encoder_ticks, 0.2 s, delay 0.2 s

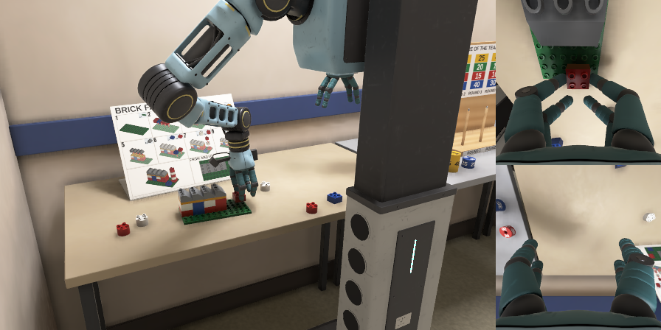R joints 42 54 -56 127 -115 100 153, 367 -186 256, 0 0 -100, 0 100 0, 112, tips 19 -66 131, 19 66 131, -19 66 131, -19 -66 131. L joints 7 52 -57 112 39 -69 -134, 282 194 40, -3 -10 -99, 99 -12 -2, 28, tips 19 21 131, 19 -22 131, -19 -16 129, -19 16 129. Torso joints 812. Base. Camera -668 616 510, 85 -39 -35, -42 -91 -2
2527,2658,1416,3492,737,3184,3785,112,19,-66,131,19,66,131,-19,66,131,-19,-66,131,2132,2635,1402,3322,2490,1267,527,28,19,21,131,19,-22,131,-19,-16,129,-19,16,129,812,0,0,2048

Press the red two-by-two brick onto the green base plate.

2527,2658,1416,3492,737,3184,3785,112,19,-66,131,19,66,131,-19,66,131,-19,-66,131,2133,2628,1399,3316,2485,1268,529,11,19,4,125,19,4,119,-19,4,120,-19,-3,120,812,0,0,2048
